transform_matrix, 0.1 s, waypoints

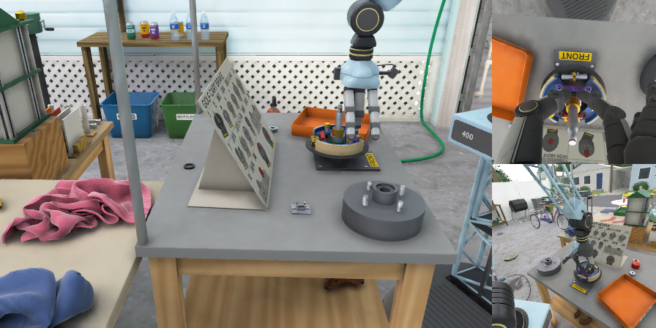R 419 -225 122, 0 0 -100, 43 90 0, 9, tips 0 -17 176, 30 125 157, 0 15 178, -30 125 157. Base. Camera 1135 708 555, -35 -83 -44, -92 39 -1
matrix: -0.901 0.434 0.000 0.419 0.434 0.901 -0.001 -0.225 0.000 -0.001 -1.000 0.122; gripper: 0.009; thumb: 0.000 -0.017 0.176; index: 0.030 0.125 0.157; middle: 0.000 0.015 0.178; ring: -0.030 0.125 0.157
base: 0.000 0.000 0.000

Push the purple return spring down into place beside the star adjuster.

matrix: -0.901 0.435 -0.002 0.419 0.435 0.901 -0.004 -0.225 0.000 -0.005 -1.000 0.122; gripper: 0.000; thumb: 0.000 -0.010 0.176; index: 0.030 0.124 0.157; middle: 0.000 0.007 0.178; ring: -0.030 0.124 0.158
base: -0.001 0.000 0.000
